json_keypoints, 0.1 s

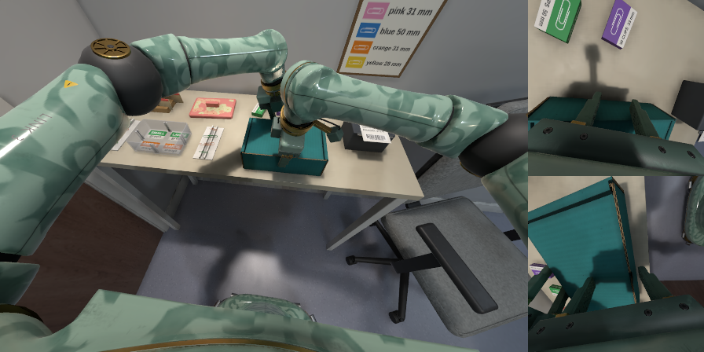R 538 -3 77, 26 12 -96, -96 0 -27, 76. L 681 2 61, 15 -26 -95, -3 -97 26, 51. Base. Camera 204 9 434, 56 7 -83, 12 -99 0
{"right": {"points": [505.9, -17.7, 191.4, 584.0, -3.2, 89.4, 491.2, -3.3, 63.7]}, "left": {"points": [664.1, 33.5, 175.8, 680.3, -32.0, 70.4, 682.7, 36.6, 52.1]}, "base": [0.0, 0.0, 0.000]}

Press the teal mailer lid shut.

{"right": {"points": [506.4, -17.8, 198.9, 583.9, -3.3, 96.4, 490.9, -3.3, 71.4]}, "left": {"points": [666.6, 37.7, 184.8, 682.7, -27.7, 79.3, 685.1, 40.9, 61.1]}}
